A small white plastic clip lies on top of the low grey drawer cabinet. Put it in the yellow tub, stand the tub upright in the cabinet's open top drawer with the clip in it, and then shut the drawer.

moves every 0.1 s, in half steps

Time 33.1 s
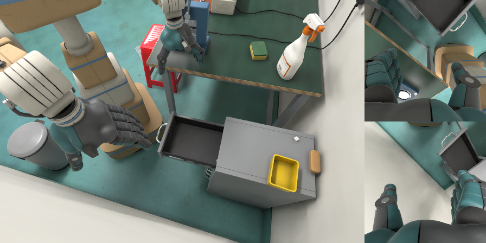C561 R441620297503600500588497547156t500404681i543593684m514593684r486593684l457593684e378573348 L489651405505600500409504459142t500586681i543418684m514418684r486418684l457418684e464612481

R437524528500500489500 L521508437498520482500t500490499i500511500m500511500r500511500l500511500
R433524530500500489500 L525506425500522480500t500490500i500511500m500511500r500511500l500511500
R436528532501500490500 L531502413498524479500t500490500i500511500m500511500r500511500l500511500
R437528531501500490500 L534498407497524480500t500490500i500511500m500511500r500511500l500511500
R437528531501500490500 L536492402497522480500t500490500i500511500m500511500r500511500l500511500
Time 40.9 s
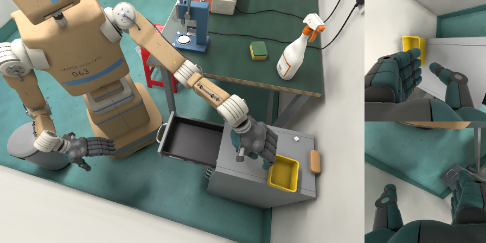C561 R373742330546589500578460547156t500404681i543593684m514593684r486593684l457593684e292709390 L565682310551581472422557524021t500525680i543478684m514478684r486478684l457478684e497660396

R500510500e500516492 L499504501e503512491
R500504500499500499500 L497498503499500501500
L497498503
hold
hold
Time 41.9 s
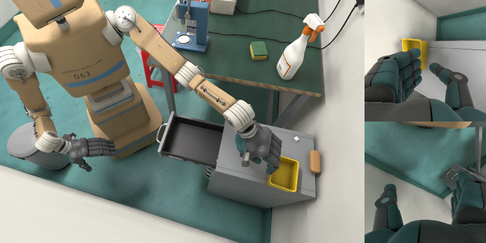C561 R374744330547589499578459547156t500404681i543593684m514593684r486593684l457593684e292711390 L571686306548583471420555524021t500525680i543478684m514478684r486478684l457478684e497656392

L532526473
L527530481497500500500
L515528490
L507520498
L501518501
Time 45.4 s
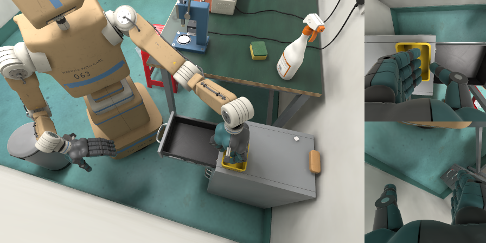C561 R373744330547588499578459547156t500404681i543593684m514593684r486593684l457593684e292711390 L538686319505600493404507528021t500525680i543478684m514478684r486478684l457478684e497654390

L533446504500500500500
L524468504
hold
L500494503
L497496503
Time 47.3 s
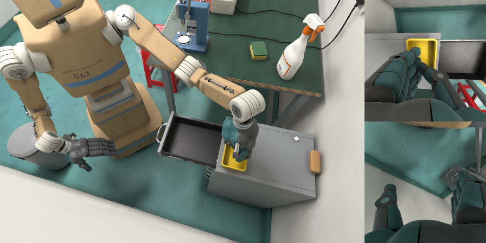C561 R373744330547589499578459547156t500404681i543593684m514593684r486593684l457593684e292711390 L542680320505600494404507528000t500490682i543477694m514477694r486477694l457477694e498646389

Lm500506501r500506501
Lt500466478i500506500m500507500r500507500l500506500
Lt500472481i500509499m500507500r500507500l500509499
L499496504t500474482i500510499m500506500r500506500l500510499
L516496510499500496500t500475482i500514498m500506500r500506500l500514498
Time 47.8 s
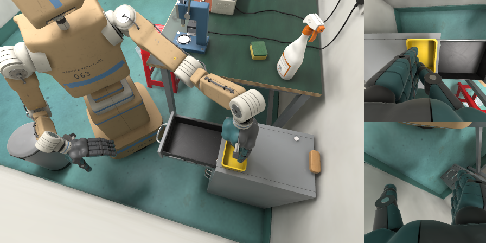C561 R373744330547589499578459547156t500404681i543593684m514593684r486593684l457593684e292711390 L542680320505600494404507528000t500483682i543470697m514470697r486470697l457470697e498646389

L537496516500500492500t500475481i500515498m500505500r500505500l500515498
L564496526500500486500m500507500r500507500
L585494532500498480500t500473479
L597496538498498476500t500472478m500507499r500507499
L600498538497500475500t500474479m500507499r500507499
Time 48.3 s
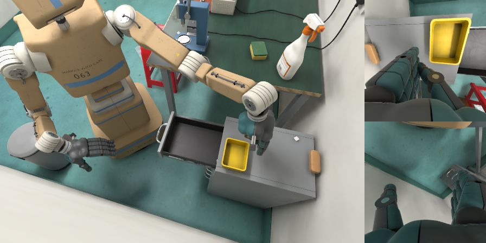C561 R374744330547588499578459547156t500404681i543593684m514593684r486593684l457593684e292711390 L565680327521597493407523527000t500485682i543473697m514473697r486473697l457473697e503644393

L601508539495500473500t500471477
L600514538492500473500t500470476m500516498r500516498
L600518538492500473500t500470476
L600518538492500473500t500474479m500514498r500514498
L598518536491500472500t500473477m500511498r500511498
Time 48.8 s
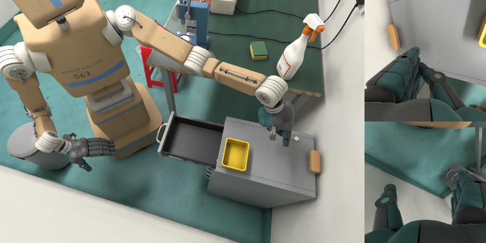C561 R374744330547588499578459547156t500404681i543593684m514593684r486593684l457593684e292711390 L593685337543589487414545526000t500487682i543475697m514475697r486475697l457475697e508645402

L597520535491500472500t500471476m500512498r500512498
L591532532491500472500t500473478
L578544525491500475500
L554544516494500480500
L530534507497500486500m500507499r500507499
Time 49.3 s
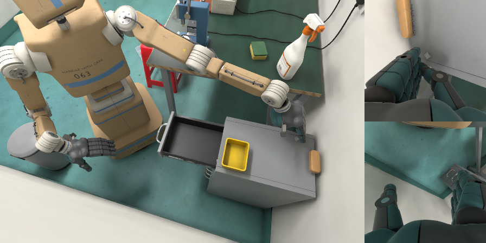C561 R374744330547589499578459547156t500404681i543593684m514593684r486593684l457593684e291711390 L615696343559579482425562523000t500489681i543477697m514477697r486477697l457477697e510647406

L509518503m500507499r500507499
L497502503499500496500
hold
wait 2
Lt500472478
hold
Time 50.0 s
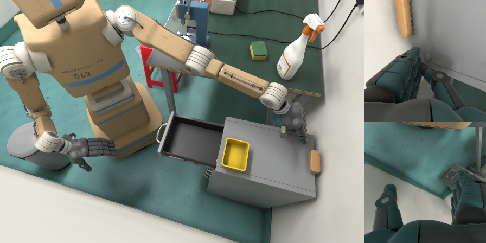C561 R374744330546589499578459548156t500404681i543593684m514593684r486593684l457593684e292711390 L617698343561577482426564522000t500488681i543477697m514477697r486477697l457477697e509648405

L492494503
hold
Lm500507499r500507499
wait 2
L494496503
L494500503
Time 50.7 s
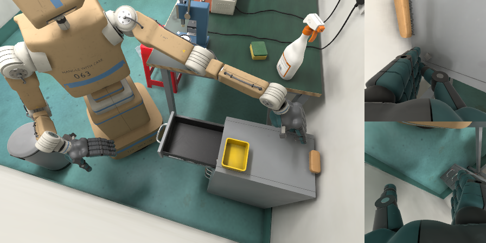C561 R374744330547589499578459547156t500404681i543593684m514593684r486593684l457593684e292711390 L616698343561577482426564522000t500488681i543477697m514477697r486477697l457477697e509648405

L494502503
L494504506
L494504506
L496504504
L496502504
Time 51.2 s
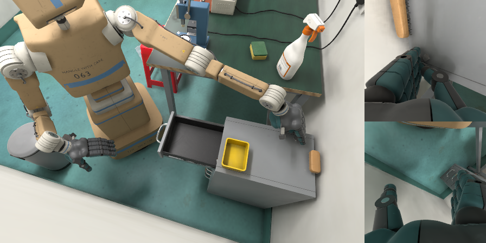C561 R374744330546589499578459547156t500404681i543593684m514593684r486593684l457593684e292711390 L617700343561577482426564522000t500488681i543477697m514477697r486477697l457477697e509647404

L493502504
L492502506
L493502504
L493502504
L493504504i500508499m500506499r500506499
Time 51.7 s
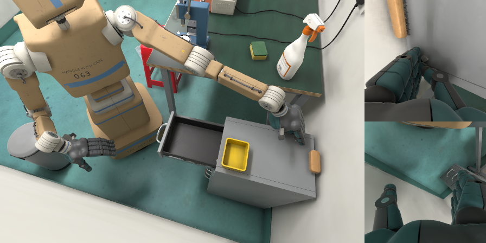C561 R374744330547589499578459548156t500404681i543593684m514593684r486593684l457593684e292711390 L617702343561577482426564522000t500488681i543477697m514477697r486477697l457477697e509647404

L493506504i500509499
L492494506i500510498
Li500512498m500506499r500506499
Li500514497m500506499r500506499
Li500512498m500507499r500507499
Li500513498
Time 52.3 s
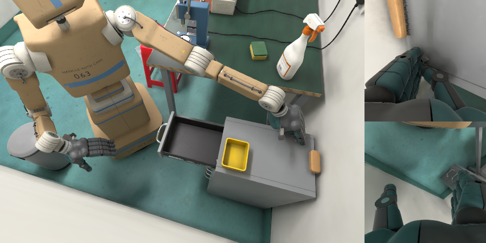C561 R374744330546589499578459547156t500404681i543593684m514593684r486593684l457593684e292711390 L617702343561577482427564522000t500488680i543476697m514476697r486476697l457476697e509647404

Li500514497m500506499r500506499
L485492507500500503500i500515497
L469490515502498507500i500517497
L454488519504498513500i500514498m500505499r500505499
L445486517505500518500i500510498
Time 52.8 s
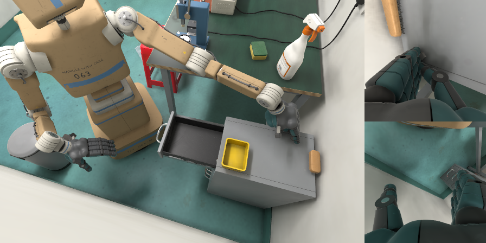C561 R374744330546589499578459547156t500404681i543593684m514593684r486593684l457593684e292711390 L610701345556581484422559523000t500488680i543476697m514476697r486476697l457476697e510653409

L441486512506500523500
L439486511506500525500i500509499
L439486508508500527500m500503500r500503500
L441486510508500527500
L439486508508500527500m500506499r500506499
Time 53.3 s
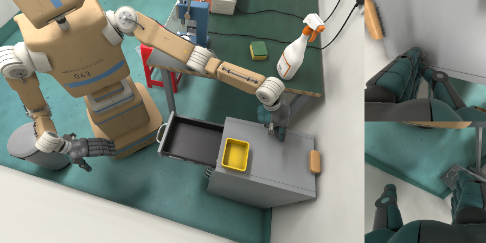C561 R374744330546589499578459547156t500404681i543593684m514593684r486593684l457593684e292711390 L594699348537592489411538526000t500487680i543475697m514475697r486475697l457475697e511653411

L439486511508500527500m500511498r500511498
L439486511508500527500
L439488511508500527500
L439488508508500524500m500509499r500509499
L439490508506500523500
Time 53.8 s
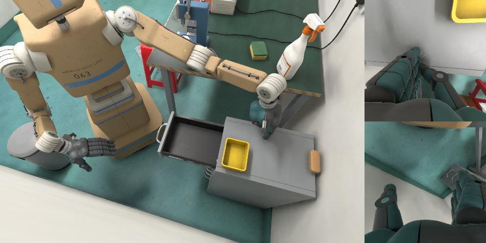C561 R374744330546589499578459547156t500404681i543593684m514593684r486593684l457593684e292711390 L578697350515599496405515528000t500487680i543476697m514476697r486476697l457476697e511650410

L438490510506500523500
L438492510506500520500
L445492508505500515500i500508499l500508499
L458494506503500511500
L473494505502500507500l500507499
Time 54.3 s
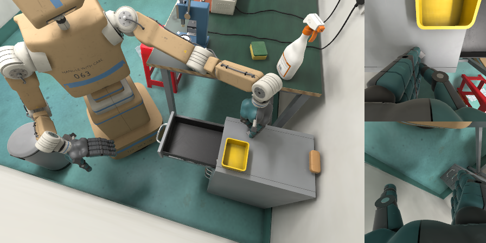C561 R374744330547589499578459547156t500404681i543593684m514593684r486593684l457593684e292711390 L565697352502600500404502528000t500488680i543476697m514476697r486476697l457476697e511653411

Li500507499l500507499
hold
Ll500506499
Ll500507499
Ll500509499
Ll500510498
Ll500511498
L499496501l500512498
